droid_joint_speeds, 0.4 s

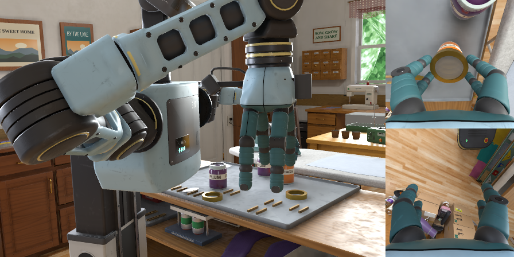R joints 129 76 -98 114 -68 113 132, 368 -330 315, 0 0 -100, 0 100 0, 112, tips 19 -66 131, 19 66 131, -19 66 131, -19 -66 131. L joints 78 110 -87 83 95 -83 -145, 260 664 105, 0 -1 -100, 46 89 -1, 61, tips 20 37 130, 19 -40 131, -19 -39 131, -19 38 131. Torso joints 701. Base. Camera 455 -846 445, -35 93 -14, 94 35 -4

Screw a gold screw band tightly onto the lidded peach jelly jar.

[0.00, 0.00, 0.00, 0.00, 0.00, 0.00, 0.00, 0.00, 0.000, 0.000, 0.000, 0.000, 0.000, 0.000, 0.000, 0.000, 0.000, 0.000, 0.000, 0.000, -0.09, -0.03, -0.16, 0.00, 0.05, 0.27, 0.97, 0.39, -0.003, 0.006, 0.003, 0.000, -0.004, 0.000, 0.000, -0.007, 0.000, 0.000, 0.005, 0.000, 0.000, 0.000, 0.000, 0.000]
